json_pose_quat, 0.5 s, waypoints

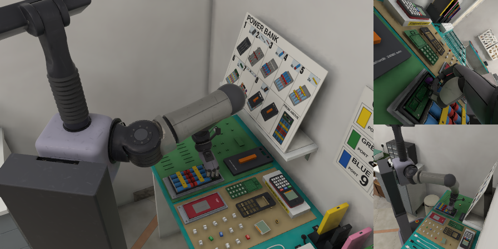R 310 -331 23, 1 -1 -100, -84 -54 0, 0, tips 15 33 88, 17 42 89, 6 37 55, -8 34 50. Base. Camera -538 -363 1052, 73 11 -67, 15 -99 0
{"arm": {"position": [0.310, -0.331, 0.023], "rotation": [0.001, 0.876, -0.482, 0.006], "gripper": 0.000, "thumb": [0.015, 0.033, 0.088], "index": [0.017, 0.042, 0.089], "middle": [0.006, 0.037, 0.055], "ring": [-0.008, 0.034, 0.050]}, "base": [0.000, 0.000, 0.000]}

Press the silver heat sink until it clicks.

{"arm": {"position": [0.311, -0.332, 0.023], "rotation": [-0.001, 0.876, -0.482, 0.002], "thumb": [0.017, 0.048, 0.080], "index": [0.019, 0.029, 0.081], "middle": [0.006, 0.038, 0.053], "ring": [-0.008, 0.036, 0.047]}}
